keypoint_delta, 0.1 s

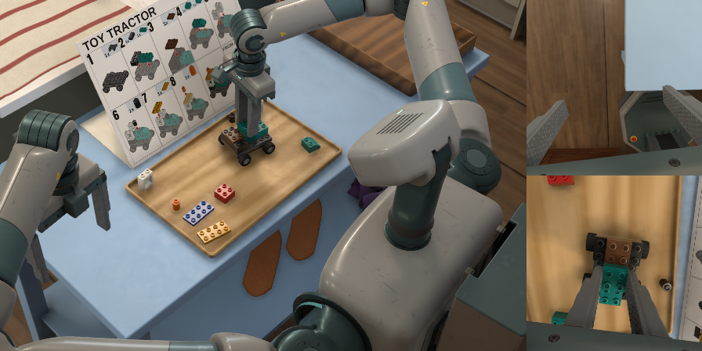R 6 1283 1316, 0 100 0, -58 0 81, 30. L -280 1110 840, 0 100 0, 61 0 79, 128. Camera 1358, 2 74 67, 100 -3 0

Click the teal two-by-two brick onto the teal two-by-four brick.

R501509501495499508506499491 L500500501
